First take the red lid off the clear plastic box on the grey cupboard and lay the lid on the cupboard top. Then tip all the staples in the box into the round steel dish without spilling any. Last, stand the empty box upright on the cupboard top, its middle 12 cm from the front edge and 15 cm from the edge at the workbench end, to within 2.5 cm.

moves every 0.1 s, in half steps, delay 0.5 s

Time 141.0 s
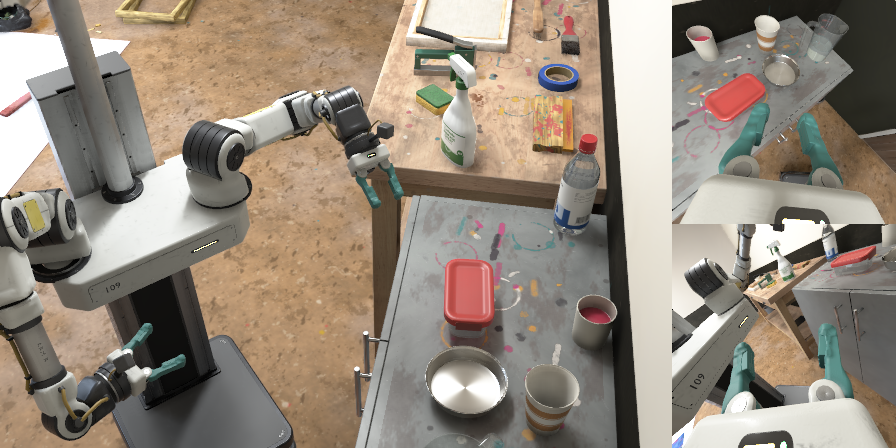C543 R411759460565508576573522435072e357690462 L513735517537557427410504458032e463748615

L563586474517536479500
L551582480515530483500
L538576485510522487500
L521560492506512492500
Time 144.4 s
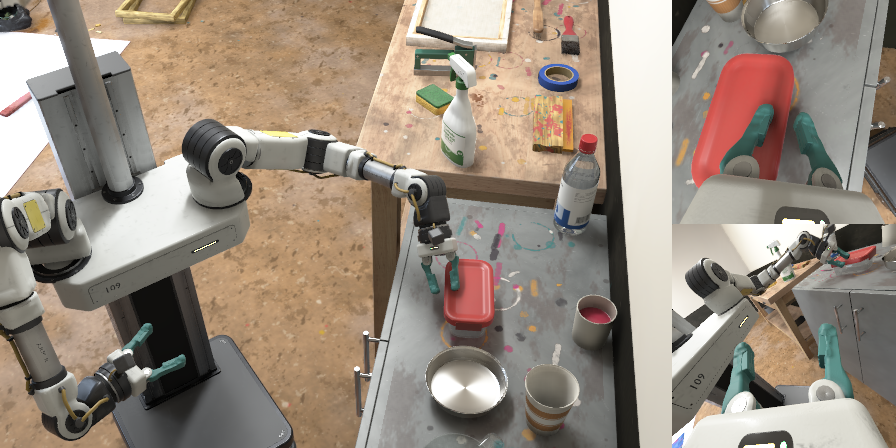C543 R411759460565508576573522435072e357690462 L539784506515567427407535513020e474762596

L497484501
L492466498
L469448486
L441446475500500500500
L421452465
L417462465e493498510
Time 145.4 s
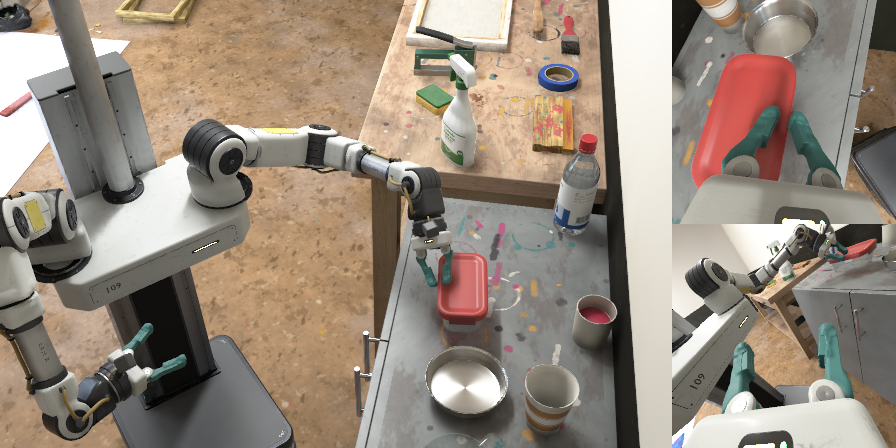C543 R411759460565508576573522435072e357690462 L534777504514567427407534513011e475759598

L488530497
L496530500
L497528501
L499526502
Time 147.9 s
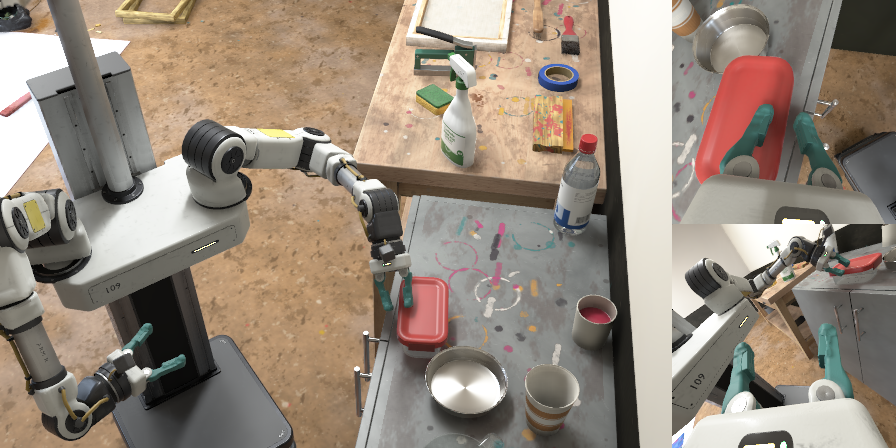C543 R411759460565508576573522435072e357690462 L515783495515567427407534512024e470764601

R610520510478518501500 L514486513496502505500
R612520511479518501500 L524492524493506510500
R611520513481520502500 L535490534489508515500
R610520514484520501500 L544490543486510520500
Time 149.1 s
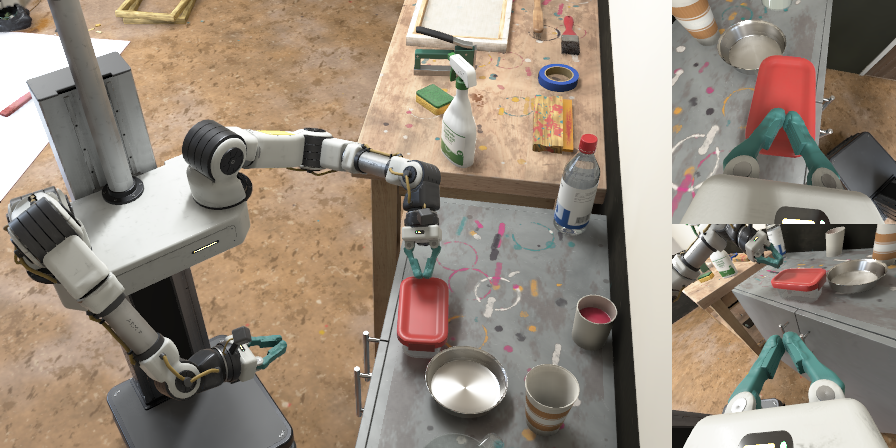C543 R463769466581528552553502415000e376694465 L529775507495557418403518519000e472763599

R597534533498522508500 L524544514490508511500
R578548526499516506500 L508550497
R555558519498510504500 L496542489501500503500
R532554511 L493530488
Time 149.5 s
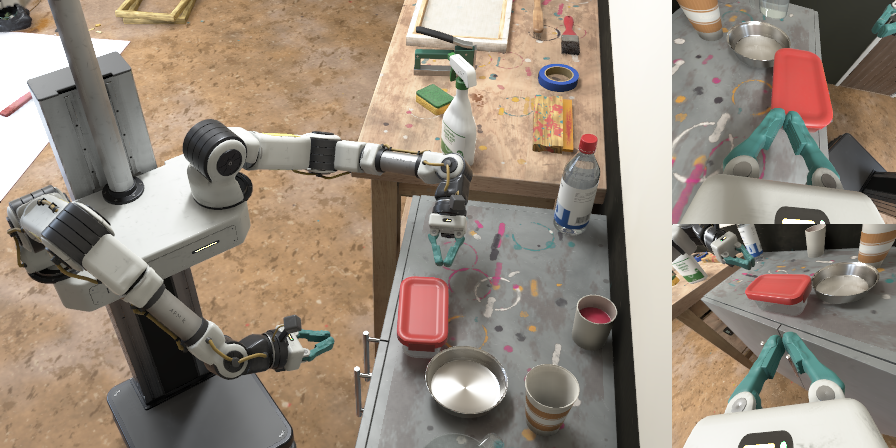C543 R485774470586534539542499409000e386700468 L540776517479546414404505526000e477761594

R517540506 L494520490
R506520501 L495510496
hold
hold
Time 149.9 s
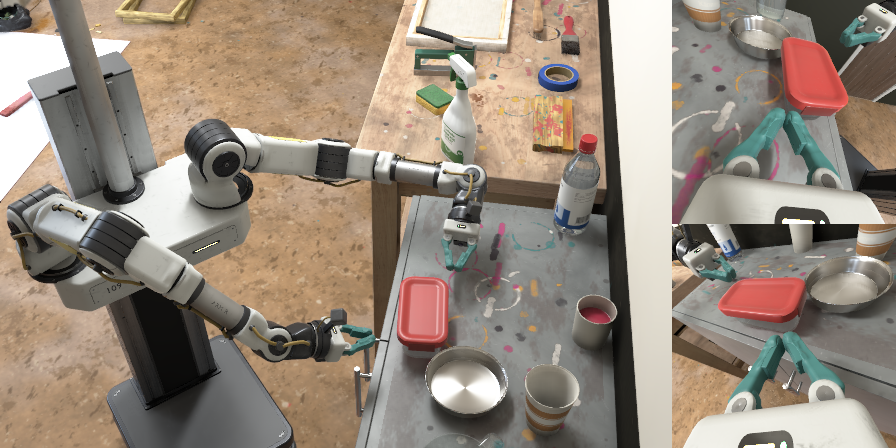C543 R502782476587539529532500405000e397709473 L544785519472539412405500530000e482760585

hold
R497498501
Re498506495
R495496502
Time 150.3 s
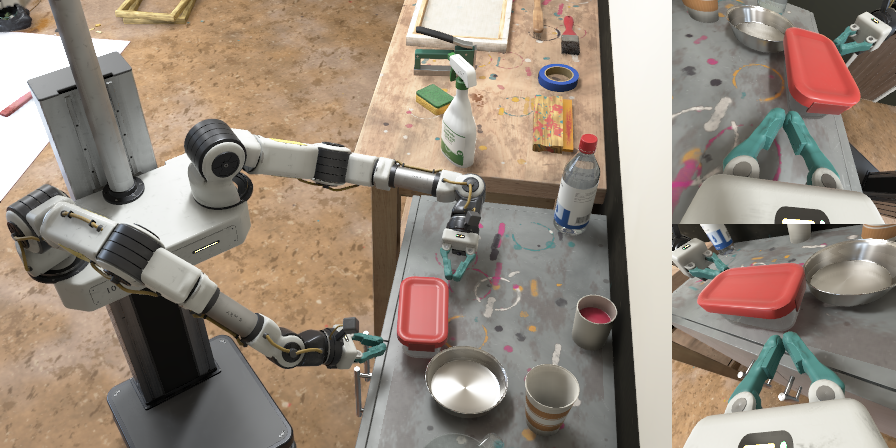C543 R506789477588539528530500405000e401718474 L544789518473539412404499530000e482762584

hold
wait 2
R509508504501500494500 L492508489493500501500
R522518510503500488500 L487516476488500503500
R537520515504500486500 L482520463486500502500
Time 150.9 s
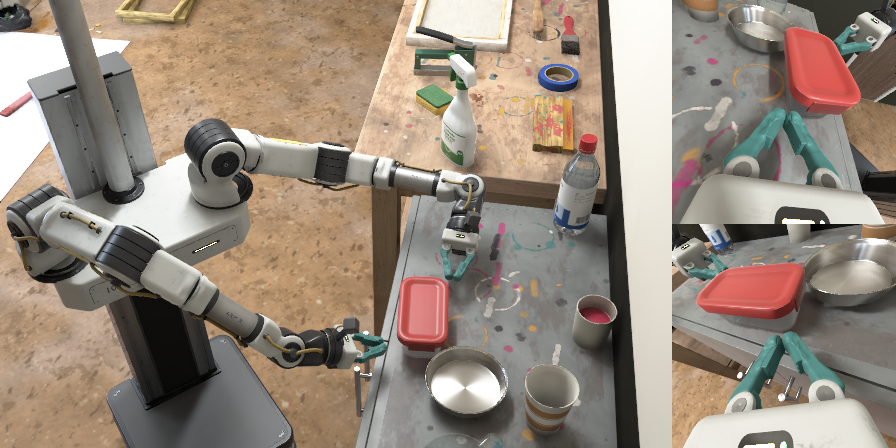C543 R506789477588539528530500405000e401718473 L544789518473540412404499530000e482761584

R542514515503500488500 L482514458488500503500
R533504514502500490500 L485502466490500502500
R518494509502500490500 L489492477490500502500
R508486506503500488500 L492486489490500502500
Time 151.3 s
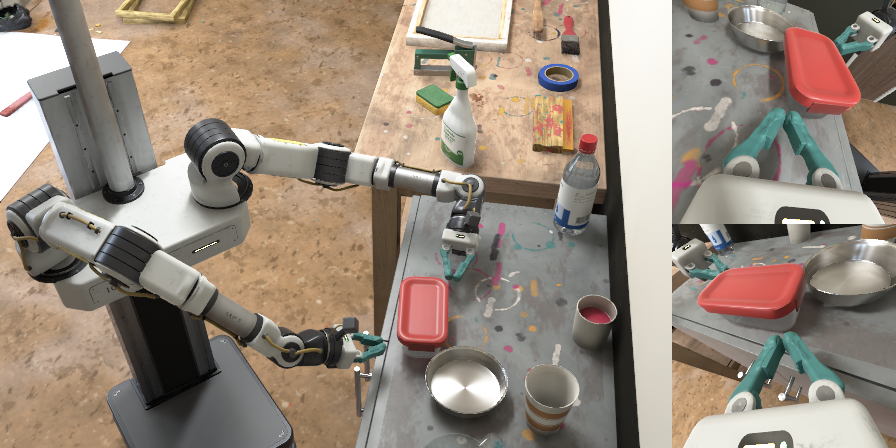C543 R507790477589537528530500405000e402722474 L543790516472537411404500530000e481763582

R504486506505500489500 L492486494489500504500
R506490510 L488490492
R510494516 L484494486
R511496519497500501500 L481496484501500498500
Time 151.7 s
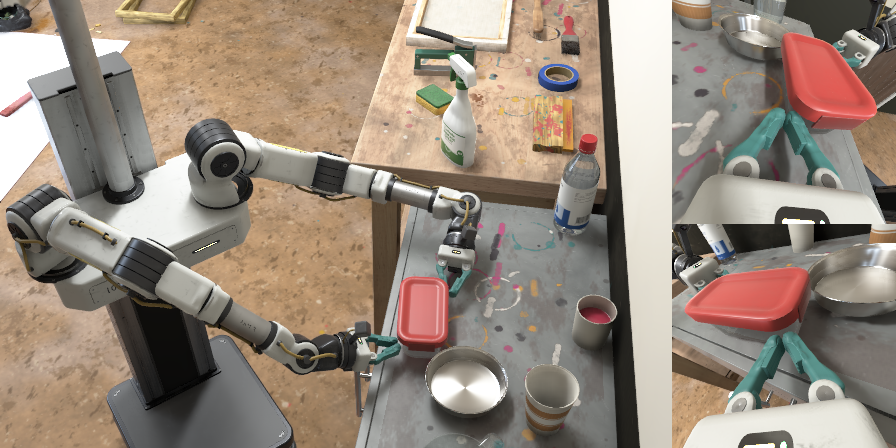C543 R514793480591531529531500405000e405729477 L541792510472530409405500530000e480766580

R512496526496500503500 L479498479503502495500
R511494527491498509500 L480500477508502488500
R511494527487496518500 L482500476515502483500
R511494527483496523500 L482500476520502476500
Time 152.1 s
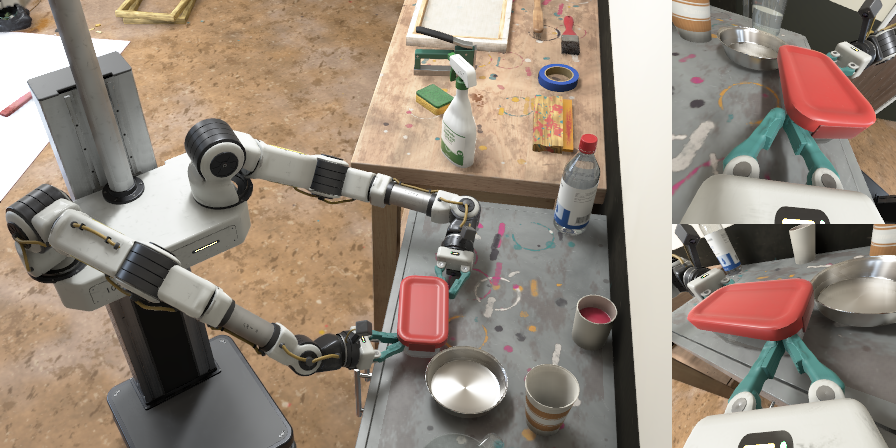C543 R516791480592525530530500405000e405732477 L540791508471524407404500529000e480767580

R511494529482496525500 L482500476521504474500
R508494530479496526500 L482500476522504473500
R509492528479496526500 L482500476522504473500e496498509
R509492528481498526500 L484498477519502474500
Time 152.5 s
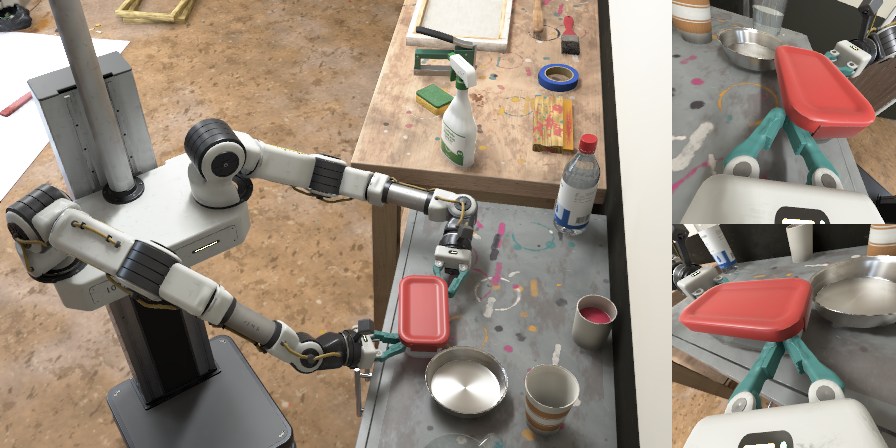C543 R517791480592528527529498404000e406730478 L539790508473527408404503529000e479768582

R511492529483498523500 L484498477518502475500
R511492529487498518500 L484500477516502481500
R510494527492496512500 L482502478510502487500
R505498522497496505500 L486506482
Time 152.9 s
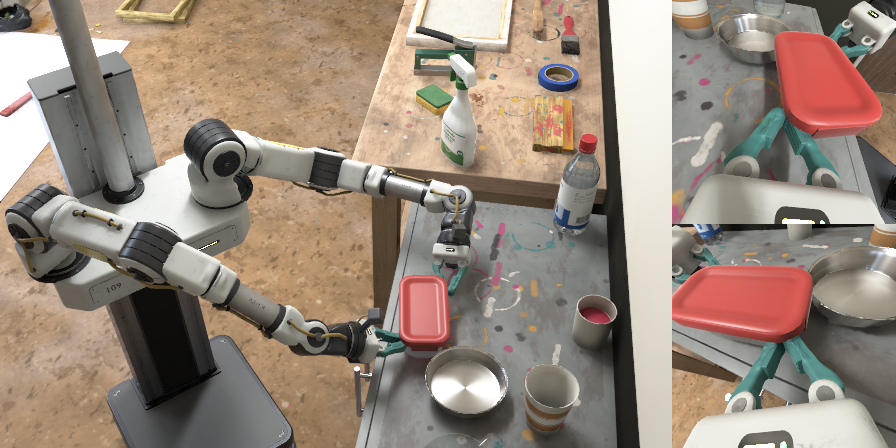C543 R516791480586546523530491405000e408723482 L540790508478543412406514530000e478766586

R497502516 L492508489
R488506507 L500510500
R478506496 L505510513500502500500
R460504486 L512504535
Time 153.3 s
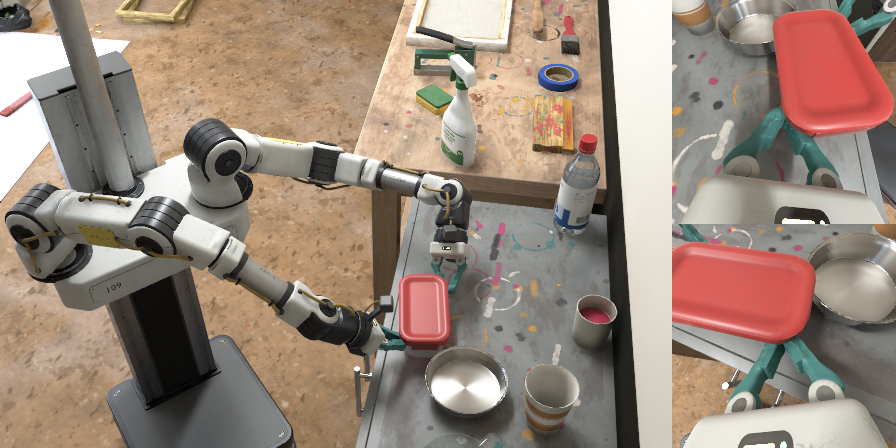C543 R516790480577562516532484406000e411718492 L540789509487557419409525532000e478764589

R448494480 L516494550
R449490482 L515490549
R461492488 L507490537
R477496493 L504494520
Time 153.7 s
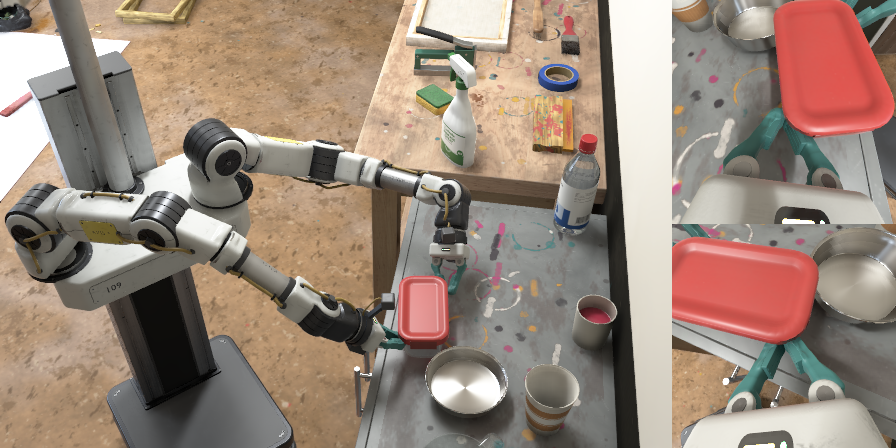C543 R515791480575564516533484407000e411717493 L540790509488558420410527533000e478764589

hold
hold
hold
hold
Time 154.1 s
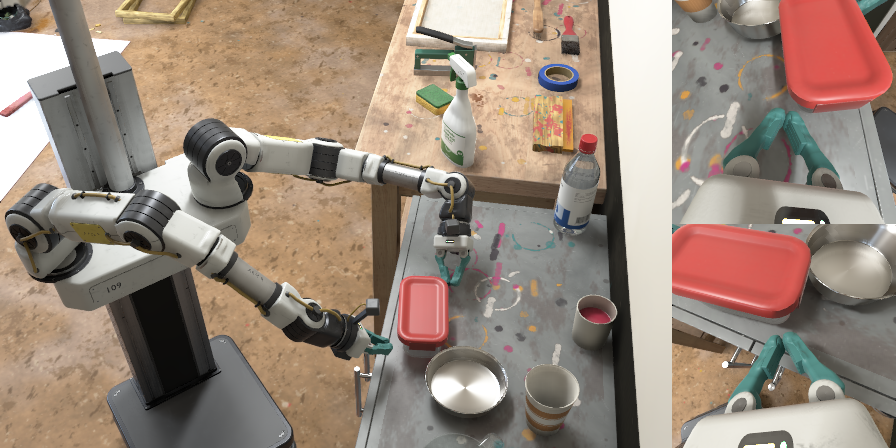C543 R508791477575564516533484407000e407711487 L543790516488559420410527534000e478763590

R491478500 L490496502501498503540
R485454499 L485496504502494505540
R473422496500502500500 L475494506504490511540
R459402494502502501500e459420512 L468492507507486514540
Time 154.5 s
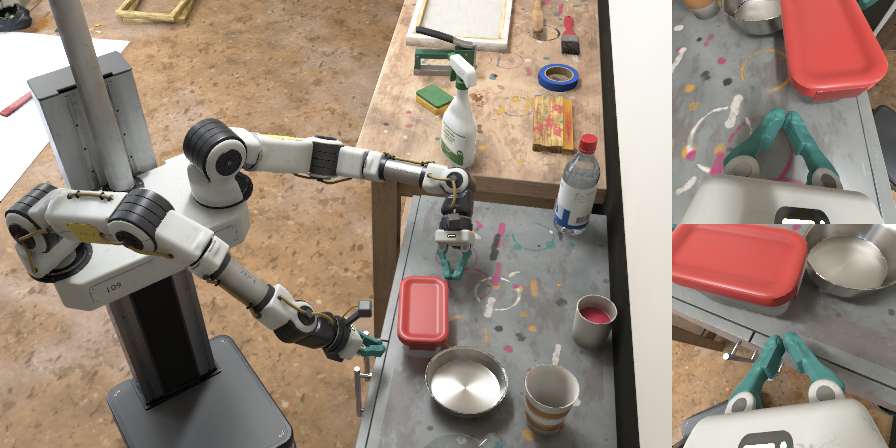C543 R505791476575564516534484407000e406709486 L544790519487559420410527534000e478762591

R439396489505504503500e446410512 L463490509509482518540
R421404485506506505500 L458488509509482519524
R408410483508508506500 L458488509509480519500
R405414482510510507500 L460490510509482519500
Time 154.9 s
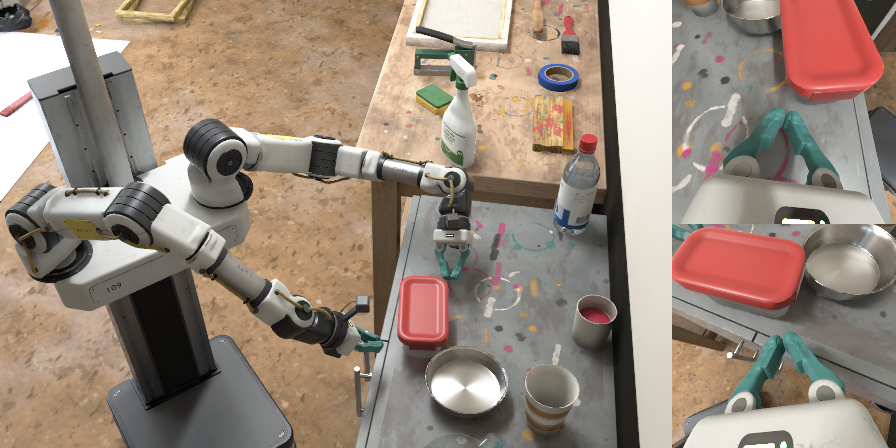C543 R504785476575564516534484407000e405706486 L543790519488559420408525532007e477763592

R405416482513510506500 L467492504508484517500
R406418480511508505500 L472494498505488513500
R411422482510508507500 L480498486503494508500
R419430484508508506500 L487500481
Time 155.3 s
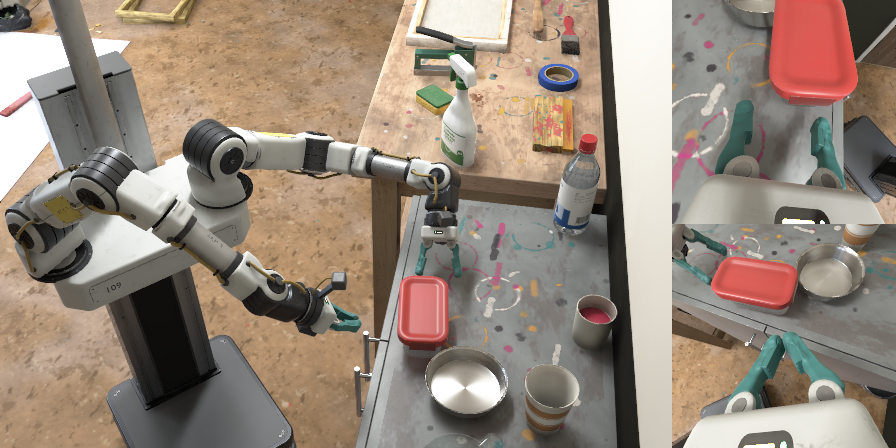C543 R492767474575565515531487406000e395690488 L536788520490562422403512522064e472764597

R437446488508506506500 L494502480
R456462490 L496502480
R476480495
R489492499502500501500
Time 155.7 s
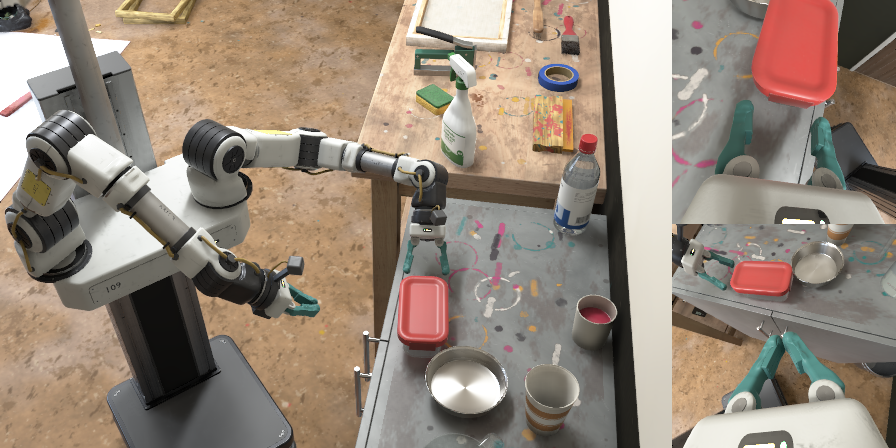C543 R474751470574566515525495403000e380675494 L530787521491565424401501512064e469764602

hold
R497498501
hold
L498498499500500500460
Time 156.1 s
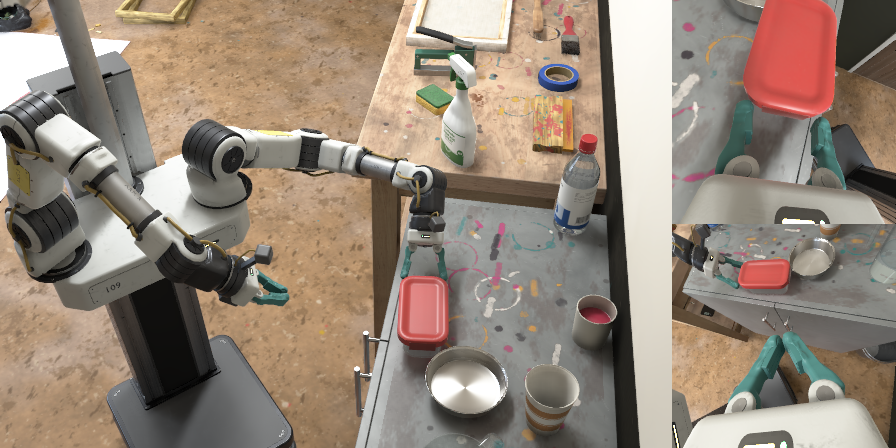C543 R464741468572568515521499402000e370669500 L529788517491565424401500512064e469765601

L498498499500500500460
L497498501500500500460
hold
L497496501500500500460
L497496501500500500490
L497498501500500500490
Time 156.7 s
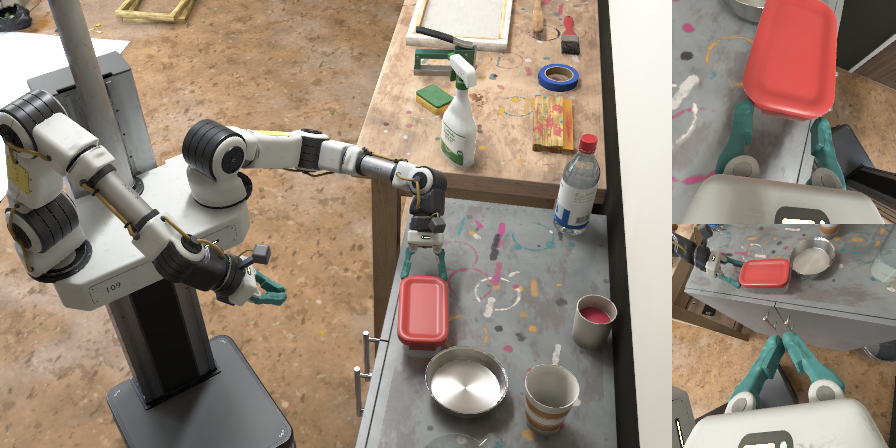C543 R463741468572568516521500402000e369669500 L529788517491565424401500512064e470765600

L497498501500500500490
hold
hold
hold
